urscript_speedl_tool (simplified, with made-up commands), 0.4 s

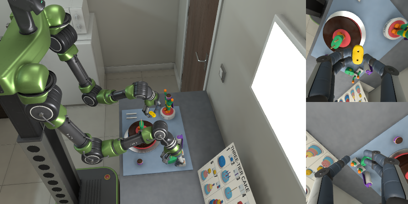R 92 1195 720, 0 100 1, -89 0 45, 32, tips 0 -25 146, 12 24 147, -12 24 147. L -10 1161 1025, 0 100 -1, 80 1 60, 25, tips 0 23 145, 12 -20 146, -12 -18 147. Base. Camera 1370, 0 72 69, 100 0 0

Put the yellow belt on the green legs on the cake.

right: speedl(in_tool([0.000, 0.000, 0.000, 0.00, 0.00, 0.00]), a=5)
right: rq_move(190)
right: set_thumb([0.000, 0.000, 0.000])
right: set_index([0.000, 0.000, 0.000])
right: set_middle([0.000, 0.000, 0.000])
left: speedl(in_tool([-0.016, -0.184, 0.013, 0.02, 0.00, 0.97]), a=5)
left: rq_move(209)
left: set_thumb([0.000, 0.000, 0.000])
left: set_index([0.000, 0.000, 0.000])
left: set_middle([0.000, 0.000, 0.000])
set_base([0.000, 0.000, 0.000])
